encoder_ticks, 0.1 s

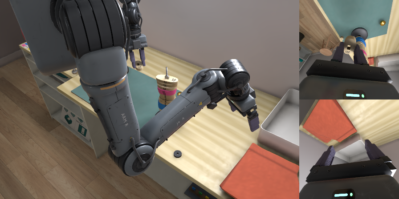R joints -2 6 -15 113 29 -90 -13, 469 -215 287, 34 0 -94, 0 100 0, 94. L joints 59 75 -96 130 -55 -16 39, 265 259 282, -3 -27 -96, 100 -9 0, 33. Torso joints 748. Base. Camera -22 -716 948, 24 72 -65, 93 -37 -7
2029,2121,1878,3331,2379,1020,1903,94,2720,2900,959,3525,1426,1862,2497,33,748,0,0,2048

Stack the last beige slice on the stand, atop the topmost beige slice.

2030,2121,1878,3331,2378,1020,1903,94,2736,2873,984,3553,1402,1836,2658,0,748,0,0,2048
